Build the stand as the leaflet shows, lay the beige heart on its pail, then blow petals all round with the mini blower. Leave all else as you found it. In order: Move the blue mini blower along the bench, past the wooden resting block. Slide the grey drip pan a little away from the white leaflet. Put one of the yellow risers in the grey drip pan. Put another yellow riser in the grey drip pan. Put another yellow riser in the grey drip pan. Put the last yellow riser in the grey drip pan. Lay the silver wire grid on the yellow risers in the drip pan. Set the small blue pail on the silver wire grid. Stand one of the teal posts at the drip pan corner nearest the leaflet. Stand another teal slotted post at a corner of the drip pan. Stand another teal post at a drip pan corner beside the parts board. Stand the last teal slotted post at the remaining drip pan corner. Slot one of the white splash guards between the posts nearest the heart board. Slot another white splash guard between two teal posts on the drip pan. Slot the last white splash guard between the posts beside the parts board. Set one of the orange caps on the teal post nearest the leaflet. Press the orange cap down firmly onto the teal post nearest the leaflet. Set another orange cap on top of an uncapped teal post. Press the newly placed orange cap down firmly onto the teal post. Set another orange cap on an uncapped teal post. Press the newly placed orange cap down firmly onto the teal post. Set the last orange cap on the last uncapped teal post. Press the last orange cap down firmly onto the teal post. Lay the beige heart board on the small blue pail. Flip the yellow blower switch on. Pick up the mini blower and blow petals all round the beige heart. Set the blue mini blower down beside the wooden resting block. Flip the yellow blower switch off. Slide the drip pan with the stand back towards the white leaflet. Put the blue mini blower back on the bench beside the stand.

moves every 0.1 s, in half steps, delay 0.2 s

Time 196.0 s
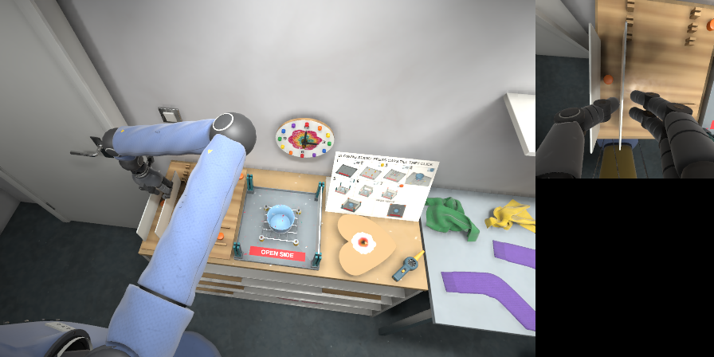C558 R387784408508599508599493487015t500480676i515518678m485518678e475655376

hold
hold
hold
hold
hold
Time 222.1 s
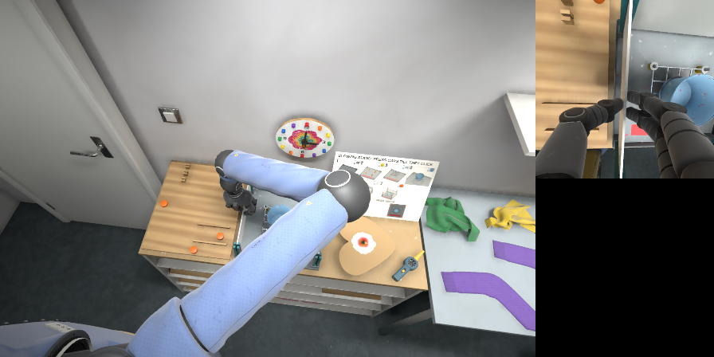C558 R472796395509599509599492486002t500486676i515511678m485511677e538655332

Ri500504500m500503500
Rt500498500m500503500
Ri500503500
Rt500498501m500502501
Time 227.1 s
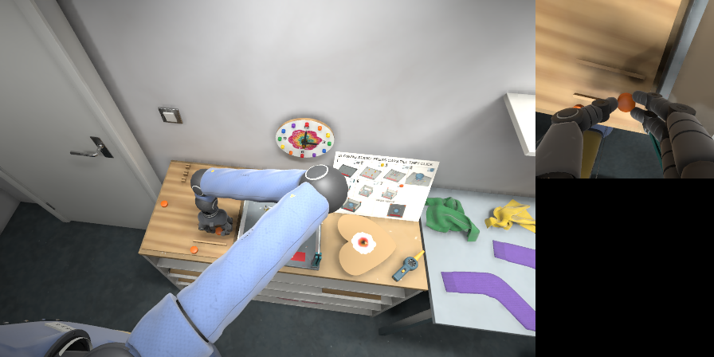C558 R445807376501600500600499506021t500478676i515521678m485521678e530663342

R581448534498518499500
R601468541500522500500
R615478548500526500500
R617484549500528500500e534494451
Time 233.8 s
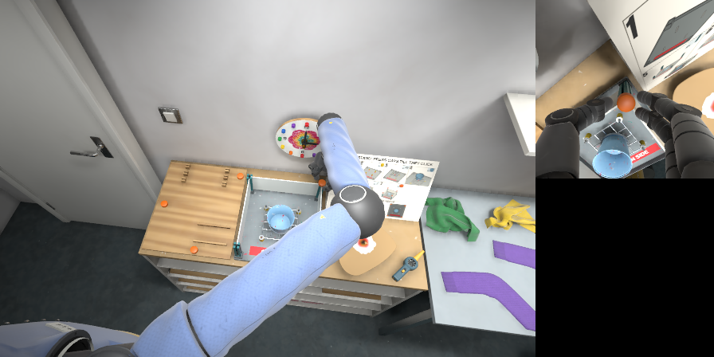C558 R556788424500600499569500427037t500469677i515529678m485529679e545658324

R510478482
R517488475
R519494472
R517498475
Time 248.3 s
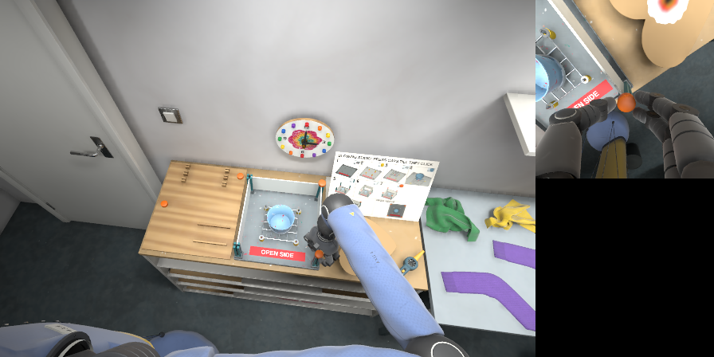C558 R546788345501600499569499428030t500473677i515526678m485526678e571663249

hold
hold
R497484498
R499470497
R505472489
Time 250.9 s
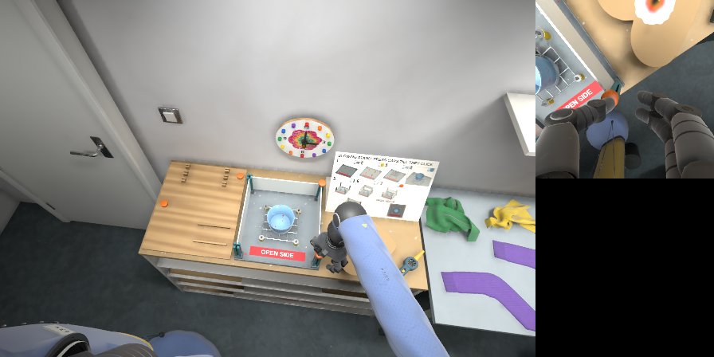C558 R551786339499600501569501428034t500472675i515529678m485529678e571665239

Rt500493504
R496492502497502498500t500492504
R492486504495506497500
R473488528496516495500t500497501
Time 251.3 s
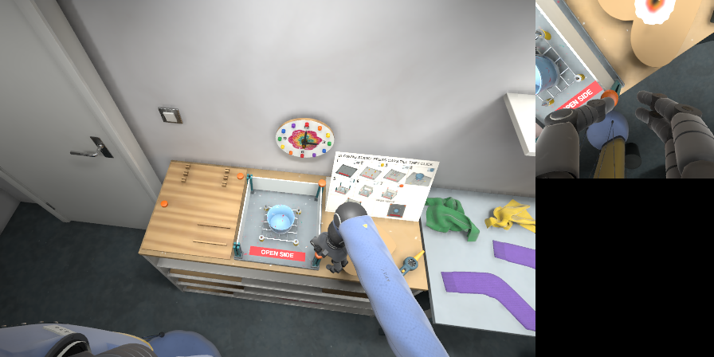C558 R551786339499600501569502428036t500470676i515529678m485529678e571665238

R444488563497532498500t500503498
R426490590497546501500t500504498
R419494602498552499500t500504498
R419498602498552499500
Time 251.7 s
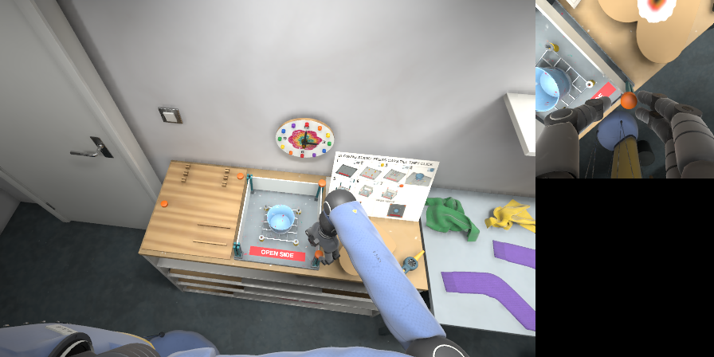C558 R544784349499600499555500416040t500467678i515529678m485530678e571663249

R419498602499554502500t500501500e475482627
R422498599501554503500e469486618
R421496603502552501500e463496616
R419498602502552501500e459502615
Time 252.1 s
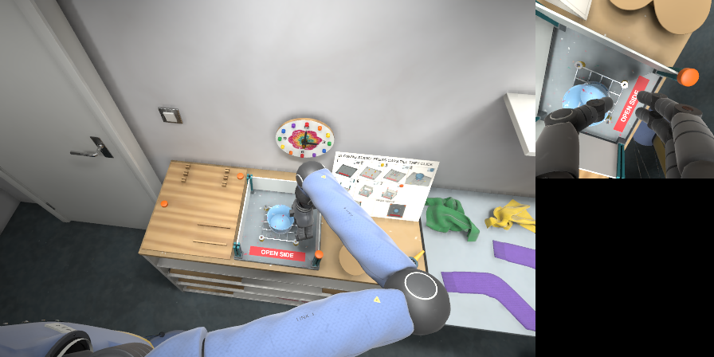C558 R526784372498600498517498401037t500469677i515529678m485530678e567660278

R419496602502554501500e452504611
R420498601502552501500e448508607
R420500601499552502500e444516605
R420494605502554501500e443514599
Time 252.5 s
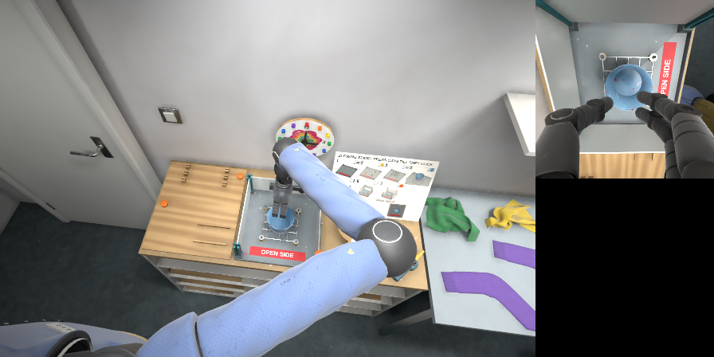C558 R509785395497600499477498403037t500469677i515529678m485529678e557658304

R420500601502554501500e438522593
R420498601502552501500e433518593
R420498601502552501500
R422496602502552501500
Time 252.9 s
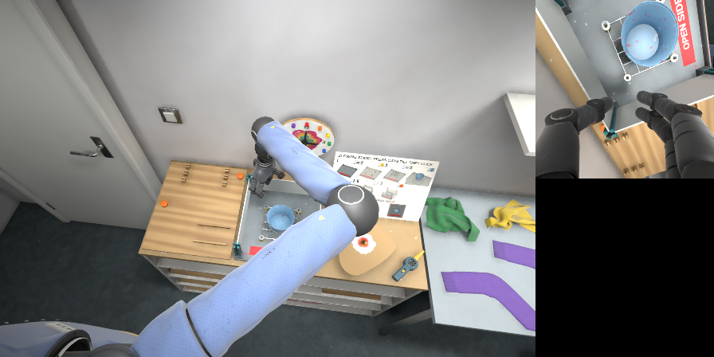C558 R491785418495600499440497420037t500469677i515529678m485529678e544661326

R420500601500552500500
R424500596500550500500
R430508587502546501500
R449518562503532499500
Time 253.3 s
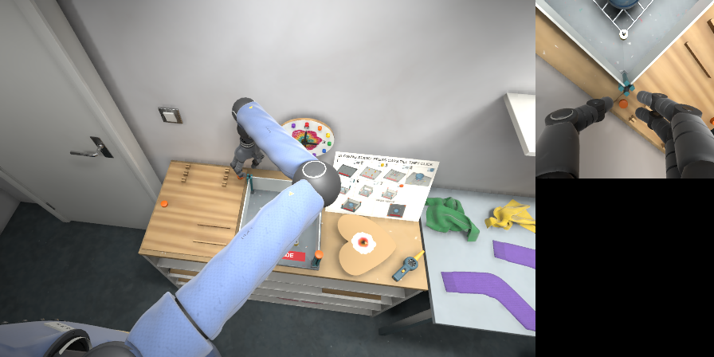C558 R474785441494600500414495450037t500469677i515529678m485529678e526665346

R474530531503516499500
R493526507503506499500
R499510497
hold
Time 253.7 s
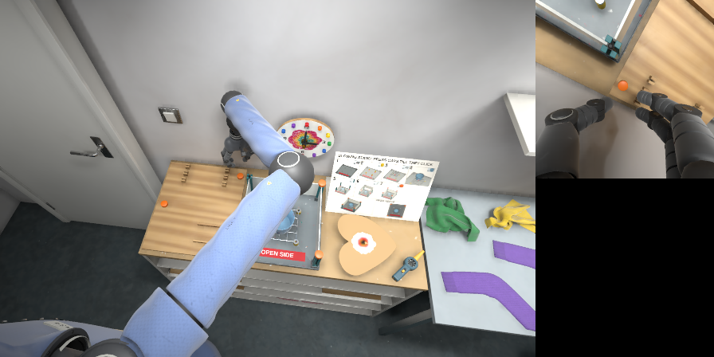C558 R465791453494600501405495469037t500469677i515529678m485529678e512671357

hold
hold
R498498499
hold
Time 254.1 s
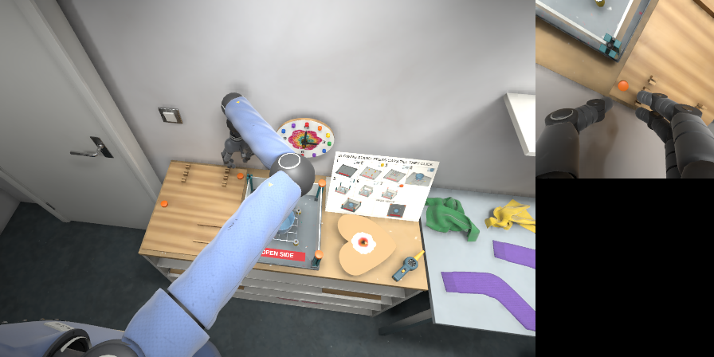C558 R465791453494600502405495469037t500469677i515529678m485529678e512672357

hold
hold
hold
hold
hold
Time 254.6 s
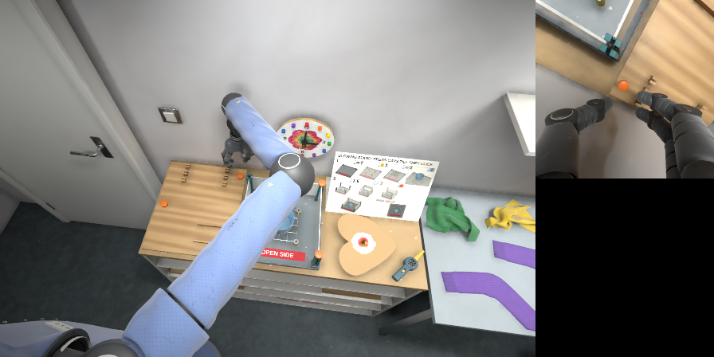C558 R465791453494600502405495469037t500469677i515529678m485529678e512672357

hold
hold
R498496496
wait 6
R497520501501500498500e486510510
R496542502501500496500
R496552502
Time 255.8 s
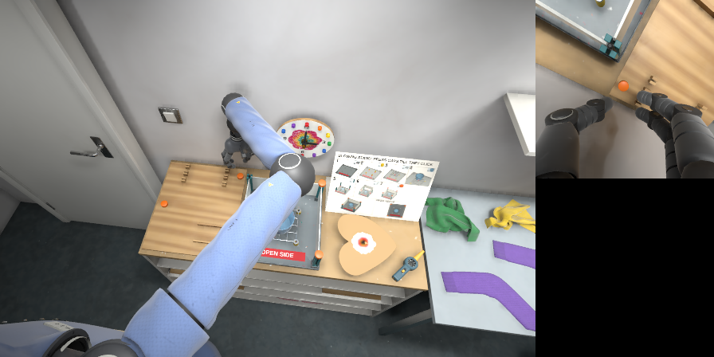C558 R465791453494600502405495469037t500469677i515529678m485529678e512672356

R496554502502500497500
R497554501
R497554498
R498554499
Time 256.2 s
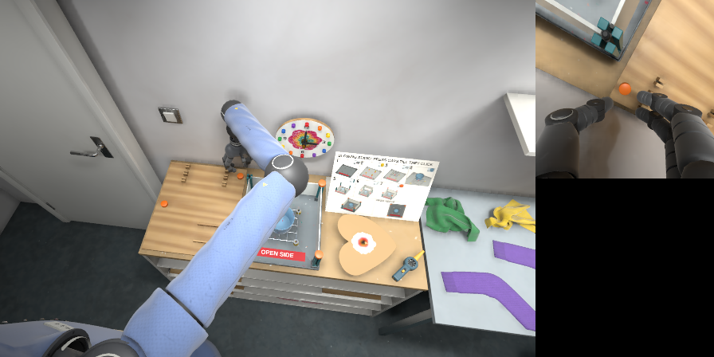C558 R465803454497600502405498469037t500469677i515529678m485529678e508678359

R499554497t500504500i500496500m500495500
R498548499t500505500i500495500m500494500
R498542496t500505500m500494500
R497520498t500505500i500495500m500494500
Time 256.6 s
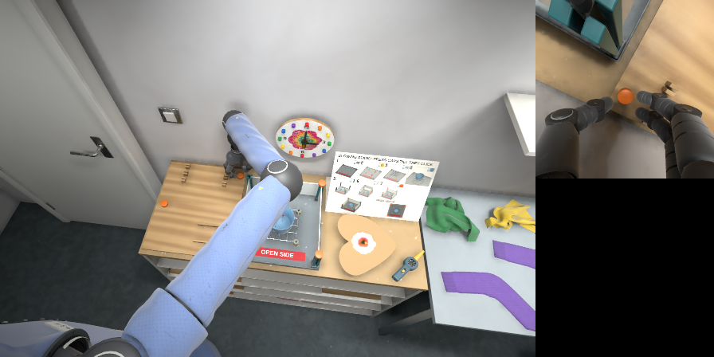C558 R465814454497600503405498469037t500470677i515529678m485529678e505685360

R497504498t500505500i500495500m500494500
Rt500505500i500495500m500494500
Rt500502499i500499500m500498499
Rt500506498i500497499m500496498
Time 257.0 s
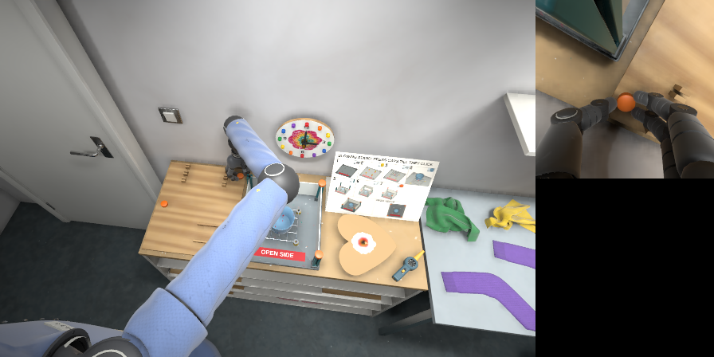C558 R465821454497600503405498469023t500476677i515523678m485522679e504689360

Rt500509497i500494498m500493497
Rt500510496i500493497m500492497
Rt500511496i500492497m500491497
Ri500493498
Rt500510497
R497494498
R497472498
R499442497e507468505
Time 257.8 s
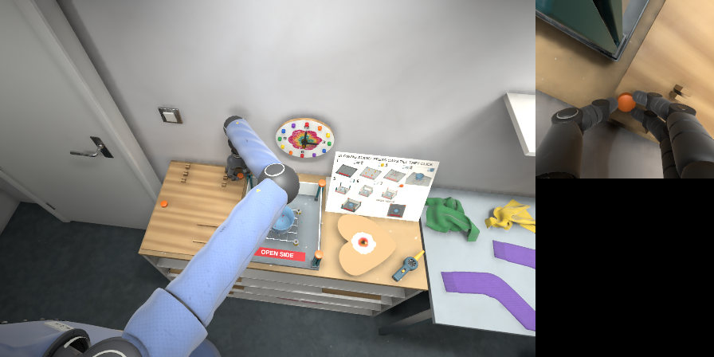C558 R465821454497600503405498469020t500478676i515521678m485520678e504689360

R502406494
R506384485
R521382463
R537392443
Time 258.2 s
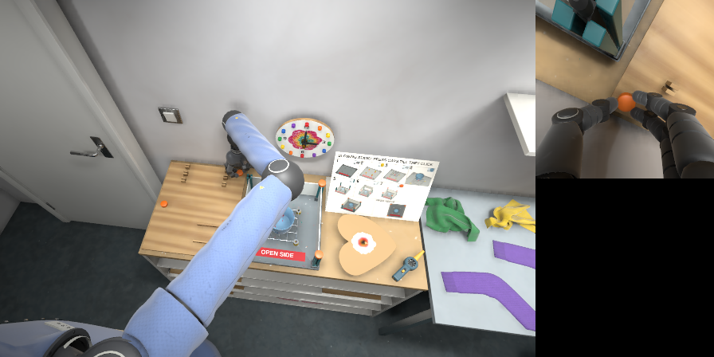C558 R465810454497600503405498469020t500478676i515522678m485520678e508681359

R545402431e567446452
R546410430
R533432445
R521454463
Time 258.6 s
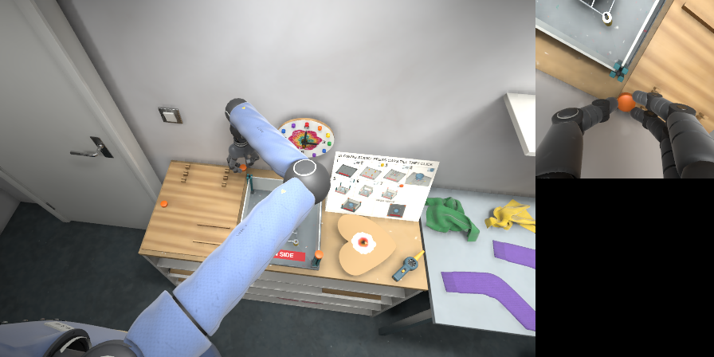C558 R472786443497600504405499469020t500478676i515522678m485520678e523668348

R508478481
Re490466508
R498496499498500499500
hold
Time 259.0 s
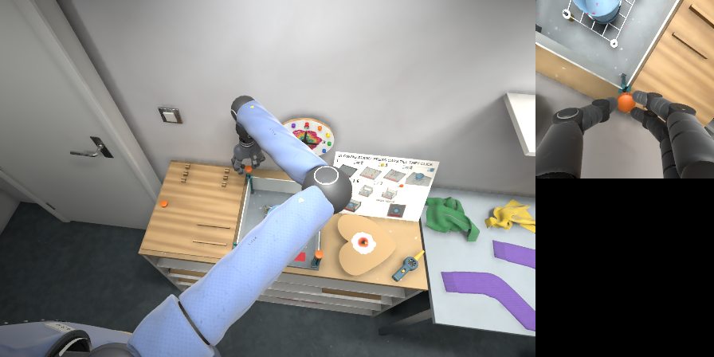C558 R478776435497600504405498469020t500478676i515522678m485520678e531663341

R498496496
hold
hold
hold
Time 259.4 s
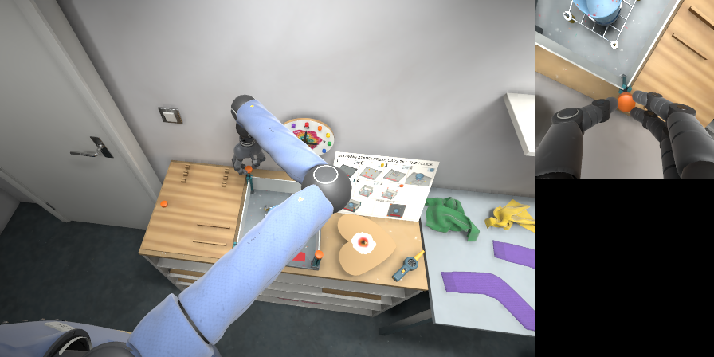C558 R478776434497600503405499469020t500478676i515522678m485520678e531662341

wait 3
R496496499
hold
hold
Re493472507
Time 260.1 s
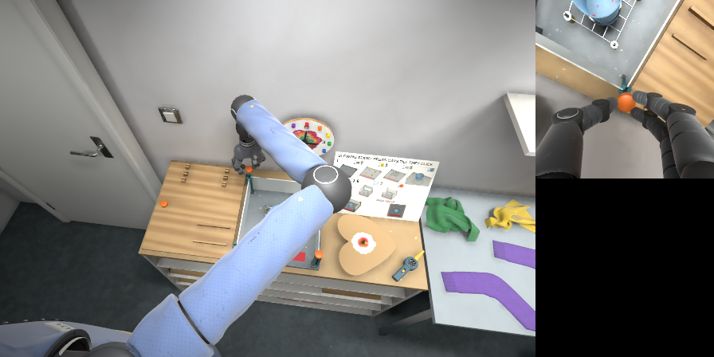C558 R478776435497600503405499469020t500478676i515522678m485520678e531662341

hold
R498494499
hold
hold
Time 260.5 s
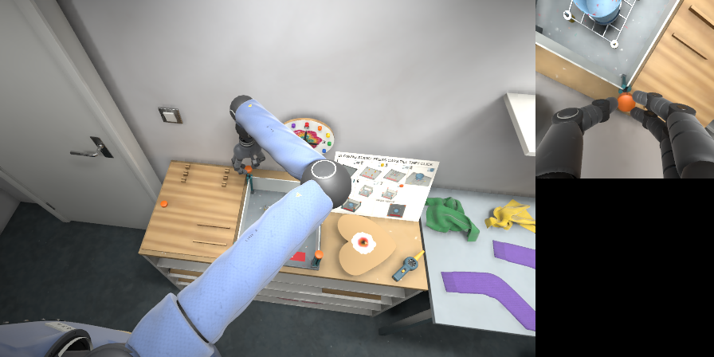C558 R478776435497600503405499469020t500478676i515522678m485520678e530658342

hold
hold
hold
hold
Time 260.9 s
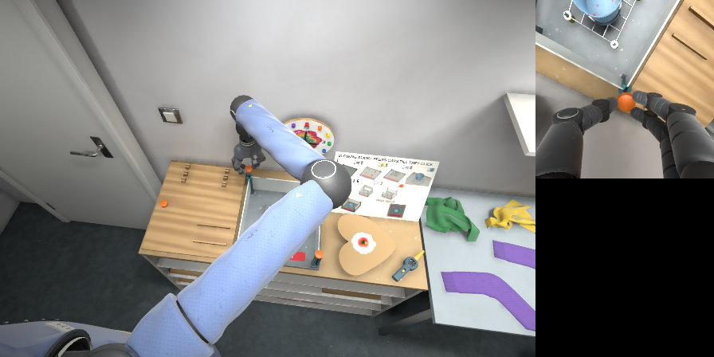C558 R478776435497600503405499469020t500478676i515522678m485520678e530658342

hold
R499518497
R501538496
R498544496
R498534499
R497518498
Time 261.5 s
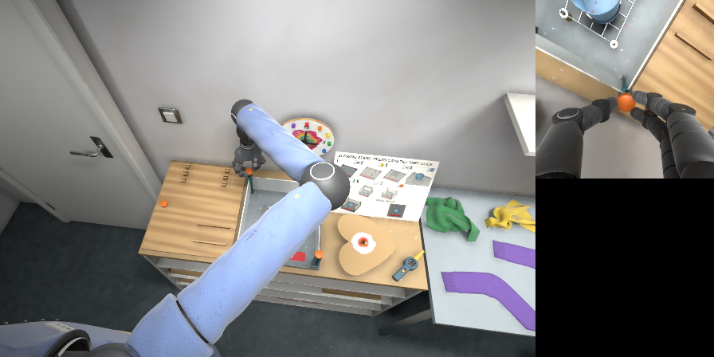C558 R478782434497600503405498469020t500478676i515522678m485520678e530661342

hold
hold
hold
R498498499
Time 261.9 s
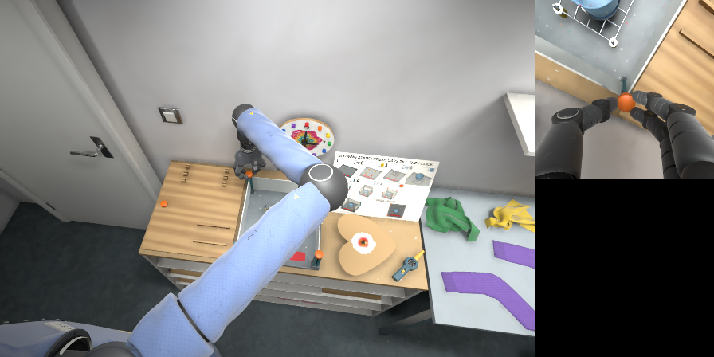C558 R478786434497600503405499469020t500478676i515522678m485520678e529664342

R498500499
R498502499
R498504499
R497504498i500492497m500492498
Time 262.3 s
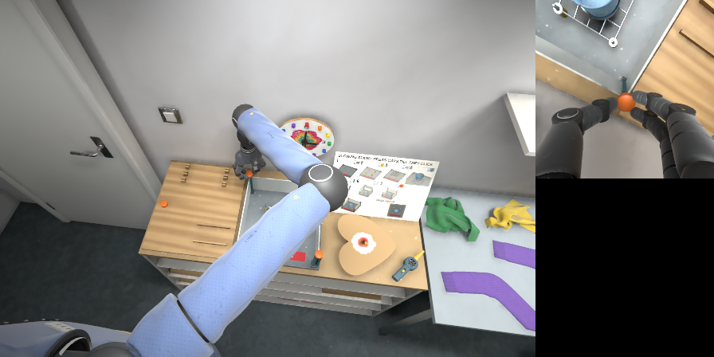C558 R478786434497600503405498469020t500478676i515522678m485520678e529664342

R497504498
R497504498
hold
hold
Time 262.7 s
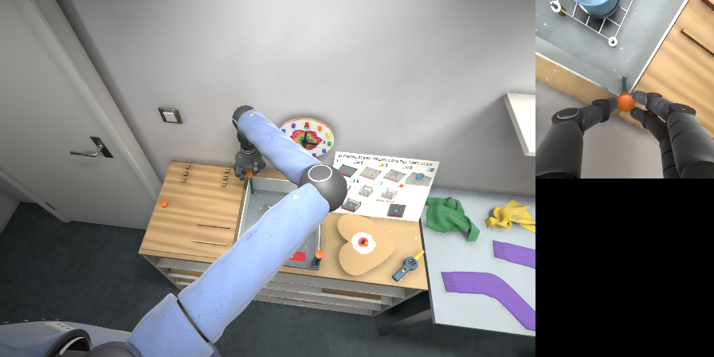C558 R478788435497600503405499469020t500478676i515521678m485520678e529665343

hold
Rt500507497i500494498m500494498
Rt500502499i500498499m500498499
Rt500499500i500501500m500501500
Rt500498500i500502500m500502500
Rt500497500i500503500m500503500
Rt500496500i500504500m500504500
Rt500495500i500506500m500508500
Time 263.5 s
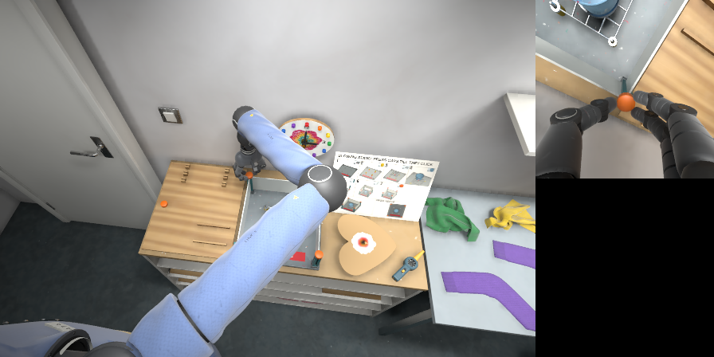C558 R478788434497600503405499469025t500475677i515523678m485522678e529665343

Ri500504500m500506500
hold
hold
R499494497
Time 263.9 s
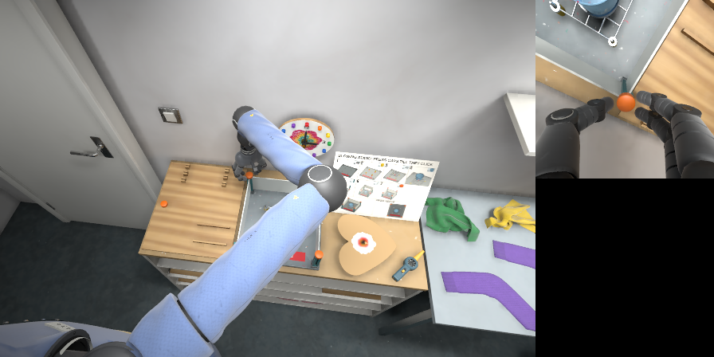C558 R478788434497600503405499469036t500470677i515528678m485529679e529665343

R499482497
R495472497
R485474494e497488505
R474482492e493490510
R468490490
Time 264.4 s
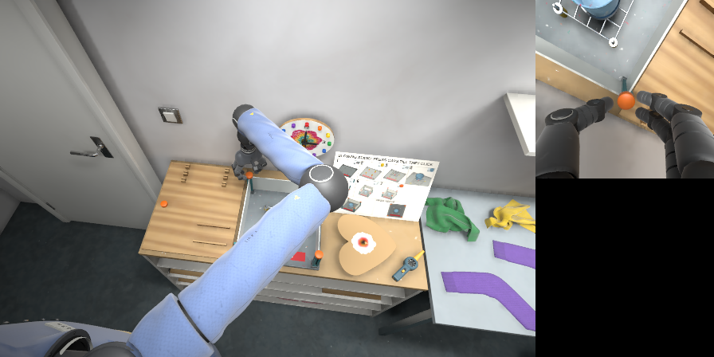C558 R478786434497600503405499469036t500470677i515529678m485530679e530664342

R465498488
R474504489
R485506494
hold
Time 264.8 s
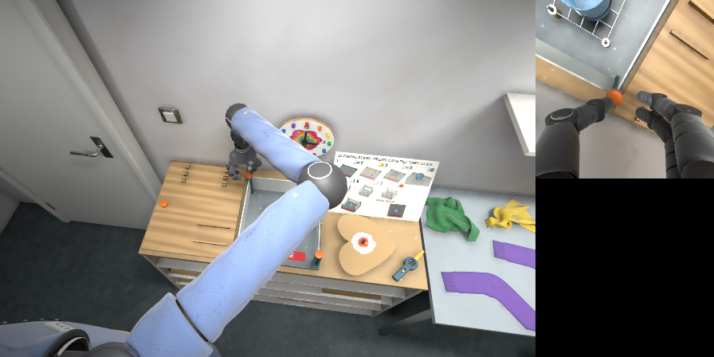C558 R472784432498600503405499469036t500470677i515529678m485530679e529662343

hold
hold
hold
R497500498
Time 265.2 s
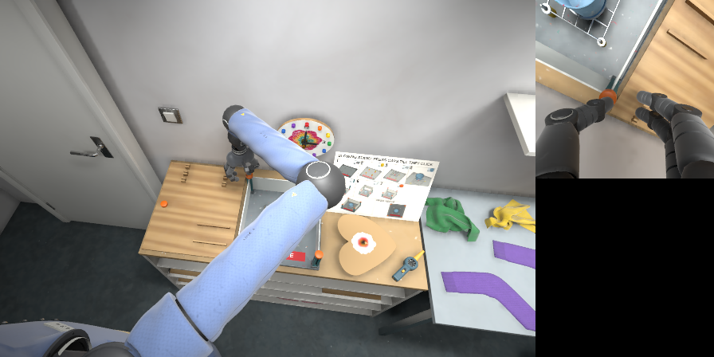C558 R470785432498600503405499469036t500470676i515529678m485530679e528663344

R497506498t500499500
R499512497
R499516497m500499500
R497518498t500498501
R497520498t500497502
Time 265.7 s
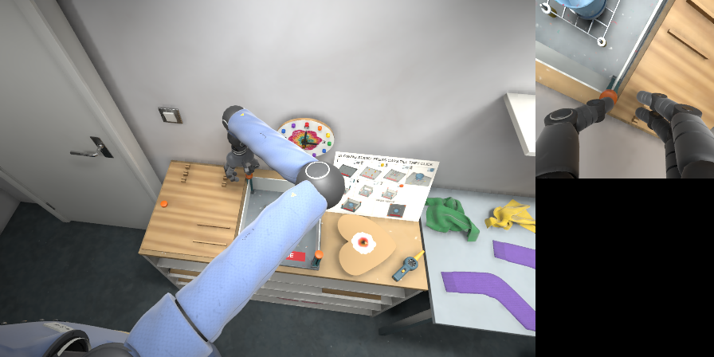C558 R470785432498600503405499469035t500471675i515529678m485530679e528663344

R498520496
R498522496t500497503
R498522496
Rt500496503
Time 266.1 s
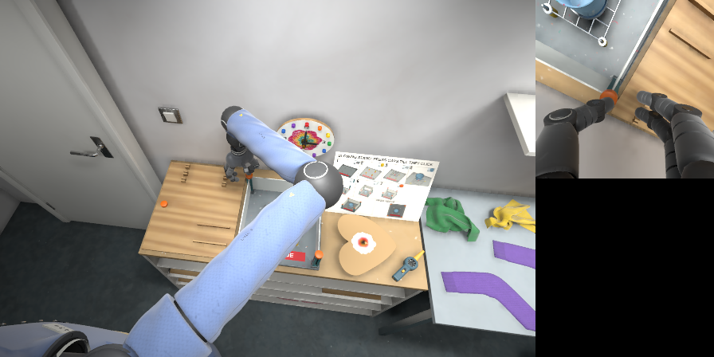C558 R470786432500600504405501469035t500471675i515529678m485529679e527664345

Rt500495503
hold
Rt500494503
R494496498499500504500t500494504
R489492495498500506500t500494504
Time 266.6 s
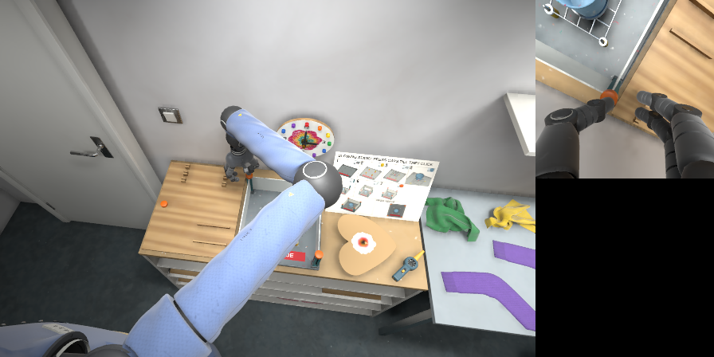C558 R470786432500600504405502469034t500471676i515529678m485529679e527664345

R464500489t500496502
R423512481498500506500t500501500
R391526478
R372538477497498505500t500510498e448532544
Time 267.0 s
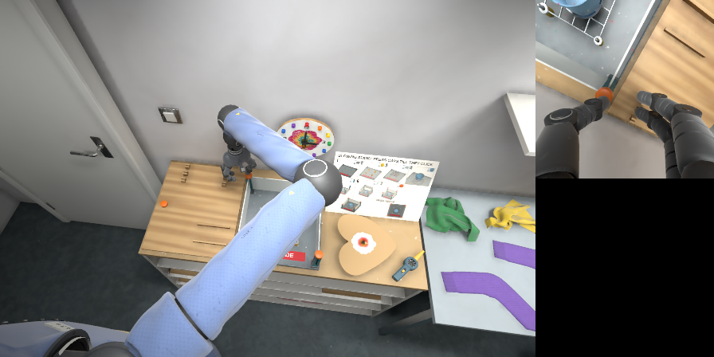C558 R465785431499600503405500469045t500461679i515529678m485529679e526663345

R374534478t500505498e446526543
R380526480498500503500e444526542
R381528476e439534543
R378524479e434530542
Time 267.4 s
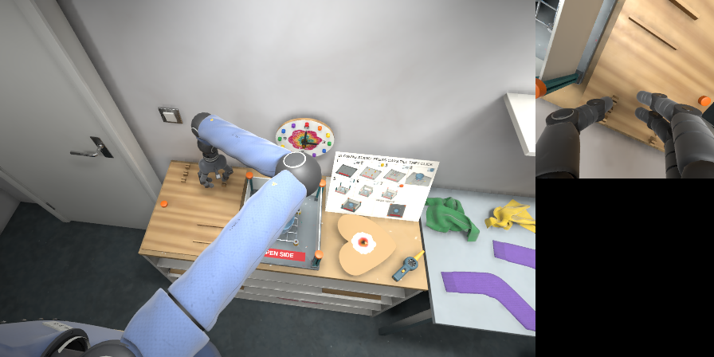C558 R439792427498600502405498469037t500469677i515529678m485529679e516668354

R377528478499500502500
R378528479
R380528480499500502500
R381528478499498502500e420534535
